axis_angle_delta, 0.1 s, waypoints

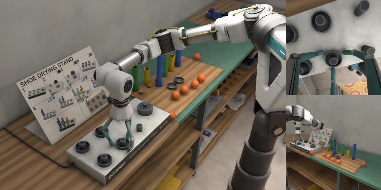R 551 -77 892, 0 0 -100, -100 0 0, 71, tips 0 -42 200, 36 21 199, -36 21 199. Base. Camera 578 773 1742, -10 -80 -58, -99 12 1

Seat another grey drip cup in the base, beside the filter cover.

position: -0.1 -0.1 2.8; rotation: 0.79 0.61 0.00 0.6; gripper: 8.1; thumb: 0.0 -0.6 0.0; index: 0.5 0.3 0.1; middle: -0.6 0.3 0.1
base: 0.0 0.0 0.0
